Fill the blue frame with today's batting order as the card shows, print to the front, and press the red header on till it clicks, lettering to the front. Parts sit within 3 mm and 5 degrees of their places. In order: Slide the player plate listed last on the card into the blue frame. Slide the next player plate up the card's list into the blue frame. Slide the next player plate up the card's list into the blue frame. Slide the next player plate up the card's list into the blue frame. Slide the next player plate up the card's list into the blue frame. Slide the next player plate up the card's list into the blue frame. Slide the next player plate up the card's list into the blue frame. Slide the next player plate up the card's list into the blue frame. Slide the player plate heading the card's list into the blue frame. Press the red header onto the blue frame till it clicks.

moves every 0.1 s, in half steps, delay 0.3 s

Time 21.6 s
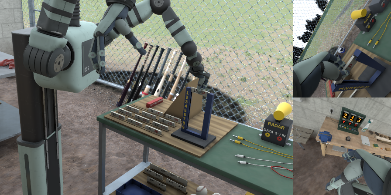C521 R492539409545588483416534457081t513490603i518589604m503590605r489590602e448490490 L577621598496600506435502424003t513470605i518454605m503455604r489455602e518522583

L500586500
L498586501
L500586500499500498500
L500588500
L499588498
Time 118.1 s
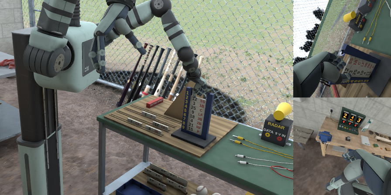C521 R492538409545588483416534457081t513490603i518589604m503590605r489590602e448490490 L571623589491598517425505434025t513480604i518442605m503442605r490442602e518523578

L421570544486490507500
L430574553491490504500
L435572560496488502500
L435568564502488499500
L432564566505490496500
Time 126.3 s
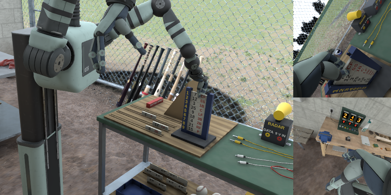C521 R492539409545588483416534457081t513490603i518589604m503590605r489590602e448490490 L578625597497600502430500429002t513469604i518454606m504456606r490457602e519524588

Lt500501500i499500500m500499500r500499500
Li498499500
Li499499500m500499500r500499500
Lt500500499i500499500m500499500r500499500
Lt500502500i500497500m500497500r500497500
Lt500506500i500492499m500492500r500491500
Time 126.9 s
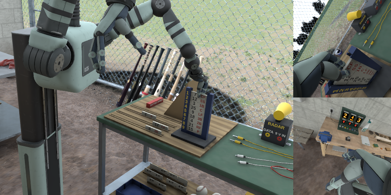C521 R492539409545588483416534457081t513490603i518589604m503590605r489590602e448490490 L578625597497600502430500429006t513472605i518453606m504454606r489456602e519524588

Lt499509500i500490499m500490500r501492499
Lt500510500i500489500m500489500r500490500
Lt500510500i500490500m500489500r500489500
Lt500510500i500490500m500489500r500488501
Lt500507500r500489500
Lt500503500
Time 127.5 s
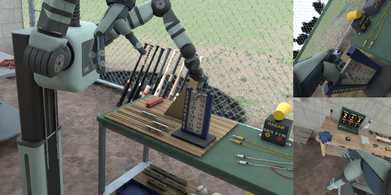C521 R492539409545588483416534457081t513490603i518589604m503590605r489590602e448490490 L578626597497600502430500429024t513480605i518443605m504444606r490447602e519524588

Lr500496500
hold
hold
hold
L497496499
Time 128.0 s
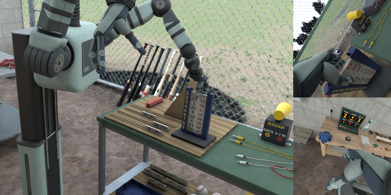C521 R492539409545588483416534457081t513490603i518589604m503590605r489590602e448490490 L578626597497600502430500429044t513489605i518433605m504433606r490432602e519524588

L497494499
L497488499
L498466501
L496442502
L491422509502496499500
L481420520500490500500
L464448550500480500500
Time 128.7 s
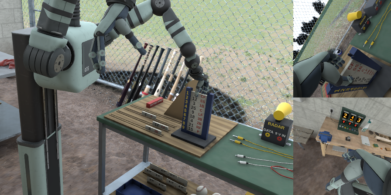C521 R492539409545588483416534457081t513490603i518589604m503590605r489590602e448490490 L578623597497600502430500429044t513489605i518433605m504433606r490432602e518522589

L448486578500472500500
L445514593500466500500
L448524596498464501500
L451530597498464501500
L452532594496462502500
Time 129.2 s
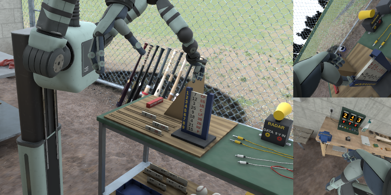C521 R492539409545588483416534457081t513490603i518589604m503590605r489590602e448490490 L571609607497600502440500420044t513489605i518433605m504433606r490432602e510512595

L454532590496462502500
L461532585496462502500
L465532579496460502500
L469532575498460501500
L473532573498460501500
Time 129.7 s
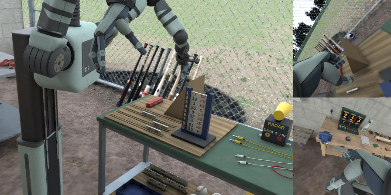C521 R492539409545588483416534457081t513490603i518589604m503590605r489590602e448490490 L559617631496600498469497405044t513489605i518433605m504433606r490432602e509516608

L474530570498460501500
L473528568498460501500
L473528568498462501500
L473530568500462500500
L471530569503460501500
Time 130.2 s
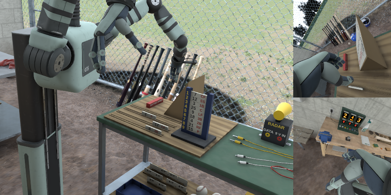C521 R492538409545588483416534457081t513490603i518589604m503590605r489590602e448490490 L551626651496600494505494400044t513489605i518433605m504433606r490432602e511525617

L469528570504460500500
L467528571504460500500
L466530572504462500500
L463532575506462499500
L457532578508462498500
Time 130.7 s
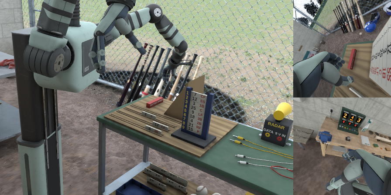C521 R492538409545588483416534457081t513490603i518589604m503590605r489590602e448490490 L544634669498600493540495409044t513489605i518433605m504433606r490432602e513537624

L454532580508462498500
L457532572506462499500
L462534560506464499500
L472540540504478498500
L482542522
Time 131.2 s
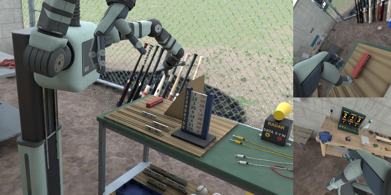C521 R492538409545588483416534457081t513490603i518589604m503590605r489590602e448490489 L534642690500600498569499428044t513489605i518433605m504433606r490432602e514556629

L489528510
hold
hold
hold
hold
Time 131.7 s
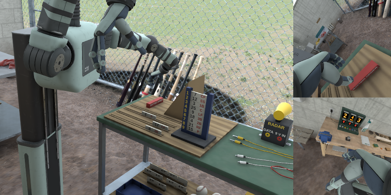C521 R492538409545588483416534457081t513490603i518589604m503590605r489590602e448490489 L528652700500600500580500440044t513489605i518433605m504433606r490432602e511575631

hold
L496496497
L496496495
hold
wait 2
R497504499 L496500497
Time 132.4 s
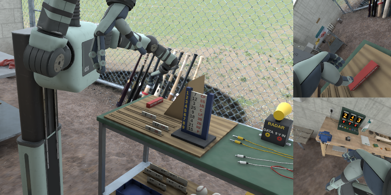C521 R492538409545588482416534457081t513490603i518589604m503590605r489590602e448490489 L528652700501600500580500440044t513489605i518433605m504433606r490432602e511574631

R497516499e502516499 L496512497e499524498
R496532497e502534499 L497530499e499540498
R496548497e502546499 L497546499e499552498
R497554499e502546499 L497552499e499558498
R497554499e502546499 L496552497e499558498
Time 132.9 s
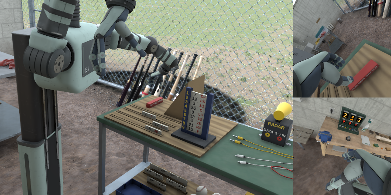C521 R492541409545588482416534457081t513490603i518589604m503590605r489590602e448491489 L528654700501600501580500440044t513489605i518433605m504433606r490432602e511576631

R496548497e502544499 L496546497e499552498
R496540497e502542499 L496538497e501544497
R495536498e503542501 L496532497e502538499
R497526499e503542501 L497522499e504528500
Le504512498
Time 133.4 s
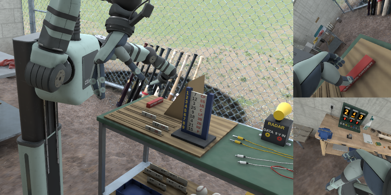C521 R492554409545588483416534457081t513490603i518589604m503590605r489590602e448503489 L528668700501600501580500440044t513489605i518433605m504433606r490432602e510589631

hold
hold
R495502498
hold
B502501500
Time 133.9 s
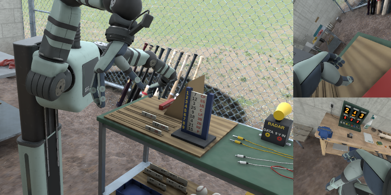C521 R492558409545588482416534457081t513490603i518589604m503590605r489590602e448510489 L528672700501600501580500440044t513489605i518433605m504433606r490432602e511594631

B509508500
B520517500
R505500502 B528524500
L508508503 B528523501
B520516501
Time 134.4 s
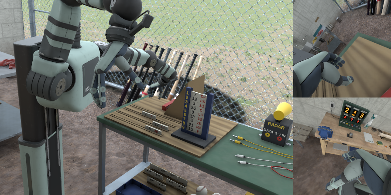C521 R493558410545588483416535457081t513490603i518589604m503590605r489590602e450510490 L530671701501600501580500440044t513489605i518433605m504433606r490432602e512594631

hold
hold
hold
hold
hold
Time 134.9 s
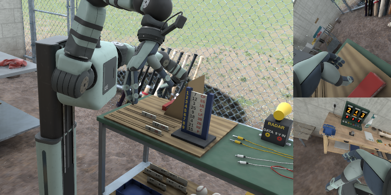C521 R509559417544588482416533457081t513490603i518589604m503590605r489590602e463510496 L544673707500600500580500440044t513489605i518433605m504433606r490432602e525594638

hold
hold
hold
hold
hold
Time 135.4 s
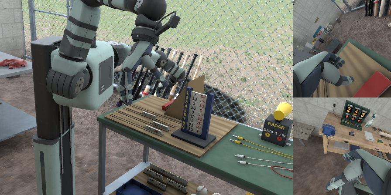C521 R507559416544588482416534457081t513490603i518589604m503590605r489590602e463510496 L542672706500600500580500440044t513489605i518433605m504433606r490432602e524595637

L509498482497498495500t500499500i500501500m500501500r500501500
L525500468493496490500
L535498457490496487500t500499500
L532496456489496485500
L529496458490496485500
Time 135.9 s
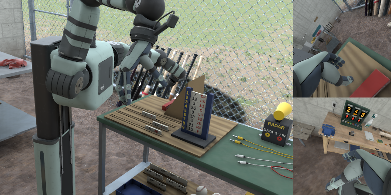C521 R506558416545588483416534457081t513490603i518589604m503590605r489590602e462510496 L544672704503600499581497441043t513489605i518433605m504433606r490432602e525594637

L521498466492496488500
L512498479
hold
hold
hold
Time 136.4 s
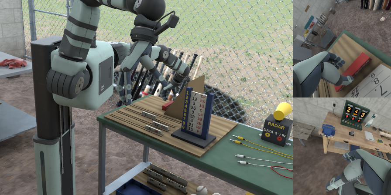C521 R506558416545588483416534457081t513490603i518589604m503590605r489590602e462510496 L552672694514599491582483445042t513488605i518433605m504434606r490433602e526587637

L497510499499500498500
L497524499497498499500
L495534498
L496534497
L497522499
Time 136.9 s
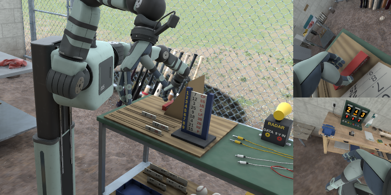C521 R506558416545588483416534457081t513490603i518589604m503590605r489590602e462510496 L552674694515598491582482445042t513488605i518433605m504434606r490433602e526587637

L497508499
hold
hold
hold
hold
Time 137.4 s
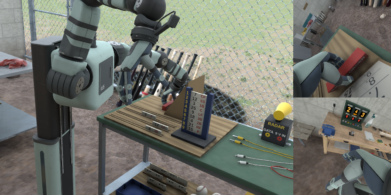C521 R506558416545588483416534457081t513490603i518589604m503590605r489590602e462510496 L552680694515598490582482446042t513488605i518433605m504434606r490433602e526595636

Lt500496500i500504500m500505500r500504500
Lt500495500i500505500m500506500r500505500
Lt500495500i500505500m500506500r500505500
Lt500495500i500506500m500506500r500506500
Lt500495500i500506500m500506500r500506500
Lt500495500i500506500m500506500r500506500
Lt500500499i500506500m500501500r500506500
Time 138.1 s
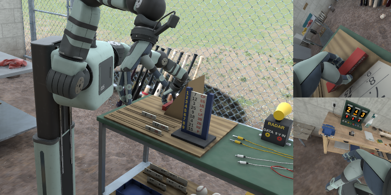C521 R506558416545588483416534457081t513490603i518589604m503590605r489590602e462510496 L552680694515598490582482446033t513484605i518438605m504439606r490437602e526595636

Lt500498500i500502500m500502499r500506500
Lt500491498i499503499m500503498r500506500
Lt501483496i499506498m500505498r500502499
Lt501479494i499508497m500506498r500503499
Li500509497r500504499
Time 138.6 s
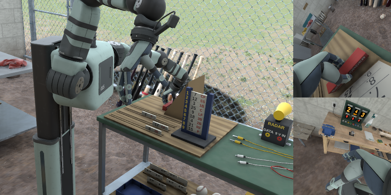C521 R506558416545588483416534457081t513490603i518589604m503590605r489590602e462510496 L552680694515598490582482446026t513483605i518445606m504444606r490446603e526595636

Lr500503499
Lt500482495i500510497m500506498r501504499
hold
hold
hold
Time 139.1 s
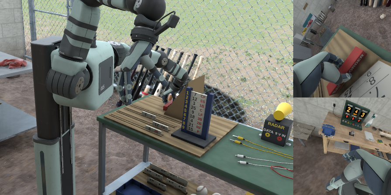C521 R506558416545588483416534457081t513490603i518589604m503590605r489590602e462510496 L552680694515598490582482446022t514480604i518445605m503445605r489447603e526595636

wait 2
L499494498
L498476496
L498450496
L498428496500506500500t498482495
L500412496500514500500
L504402494501524502500
L507394492500532504500
L514390491498538505500
